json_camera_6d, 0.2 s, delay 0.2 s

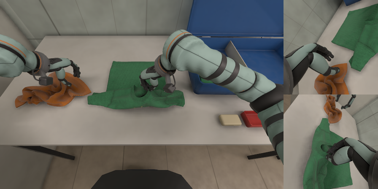R 33 -21 463, 16 58 80, -86 -32 40, 0, tips 14 40 101, 18 49 104, 3 48 104. L -256 -57 463, 0 55 83, -33 79 -52, 32, tips 13 -17 104, 18 -62 105, 3 -62 105. Base. Head 0 44. Camera 497, 0 -55 -83
{"right": {"position": [0.033, -0.021, 0.463], "rotation": [-0.486, 0.749, -0.450, -0.860, -0.318, 0.400], "gripper": 0.000, "thumb": [0.014, 0.040, 0.101], "index": [0.018, 0.049, 0.104], "middle": [0.003, 0.048, 0.104]}, "left": {"position": [-0.256, -0.057, 0.463], "rotation": [0.943, 0.276, -0.185, -0.333, 0.787, -0.520], "gripper": 0.032, "thumb": [0.013, -0.017, 0.104], "index": [0.018, -0.062, 0.105], "middle": [0.003, -0.062, 0.105]}, "base": [0.000, 0.000, 0.000], "head": [-0.002, 0.769]}

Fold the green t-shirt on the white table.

{"right": {"position": [0.033, 0.014, 0.445], "rotation": [-0.507, 0.735, -0.450, -0.843, -0.313, 0.438], "gripper": 0.000, "thumb": [0.015, 0.050, 0.096], "index": [0.017, 0.038, 0.100], "middle": [0.004, 0.045, 0.103]}, "left": {"position": [-0.256, -0.057, 0.462], "rotation": [0.943, 0.276, -0.185, -0.333, 0.787, -0.520], "gripper": 0.032, "thumb": [0.012, -0.017, 0.105], "index": [0.017, -0.061, 0.105], "middle": [0.003, -0.061, 0.105]}, "base": [0.000, 0.000, 0.000], "head": [-0.002, 0.768]}
